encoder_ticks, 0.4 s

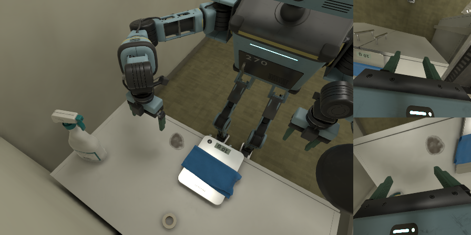R joints 118 41 -74 85 86 -103 43, 587 -264 925, 1 1 -100, -1 100 1, 110. L joints 126 51 -81 129 -81 98 -102, 396 200 931, 1 0 -100, 1 100 0, 60. Torso joints 339. Camera 879 51 1528, -48 -32 -82, -55 84 -1
3394,2512,1206,3013,3026,877,2536,110,3478,2629,1127,3516,1129,3159,891,60,339

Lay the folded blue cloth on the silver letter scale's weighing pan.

3393,2519,1208,3014,3029,873,2530,109,3478,2628,1127,3516,1129,3160,892,60,339
